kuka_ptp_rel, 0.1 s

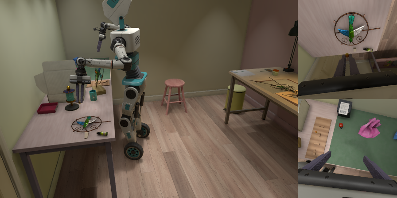R joints 97 68 -78 125 -89 87 -146, 431 -247 1072, 31 14 -94, 41 -91 0, 128. L joints 115 125 -105 101 47 -90 -96, 153 772 966, -7 51 -86, -95 -30 -10, 13. Torso joints 397. Base. Camera -531 1921 1579, 17 -88 -43, -98 -18 -2

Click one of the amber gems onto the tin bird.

L: PTP_REL {A1 1.15, A2 -0.56, A3 -4.16, A4 -3.52, A5 0.62, A6 2.14, A7 -0.07}
L: GRIP(0.0)
